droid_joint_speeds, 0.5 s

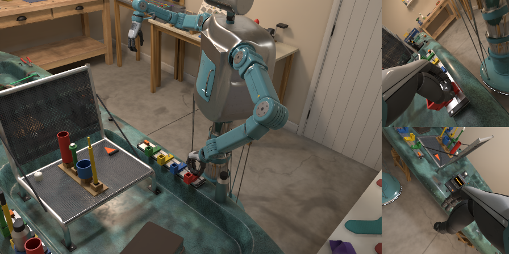R joints 18 71 5 104 85 -97 -25, 363 -459 308, -23 -20 -95, 73 61 -31, 44, tips 15 17 125, 23 76 125, 7 76 126. L joints 29 82 -85 112 104 -13 -65, 238 323 30, -1 0 -100, -45 89 1, 20, tips 16 -29 124, 23 -62 125, 6 -64 125. Torso joints 467. Base. Camera 662 1452 1066, -27 -79 -55, -96 28 6

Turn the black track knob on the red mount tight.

[0.01, 0.00, -0.01, 0.00, 0.00, 0.00, 0.00, 0.55, 0.000, 0.000, 0.000, 0.000, 0.000, 0.000, 0.000, 0.000, 0.000, -0.08, -0.20, 0.40, -0.25, 0.19, -0.91, -0.92, 0.95, -0.004, 0.003, 0.002, 0.002, -0.002, 0.001, 0.000, 0.000, 0.000, -0.002, 0.000, 0.000, 0.000]
